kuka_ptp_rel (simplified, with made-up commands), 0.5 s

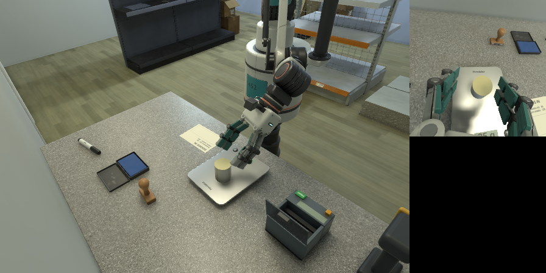R joints -42 45 153 -40 68 -114, 623 340 125, 68 -18 -71, -27 -96 0, 77. Torso joints 257. Camera 1007 738 625, -47 -63 -62, -77 63 -7

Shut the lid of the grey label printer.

PTP_REL {A1 -0.84, A2 0.77, A3 -13.84, A4 1.88, A5 -3.12, A6 -4.79}
GRIP(63.5)
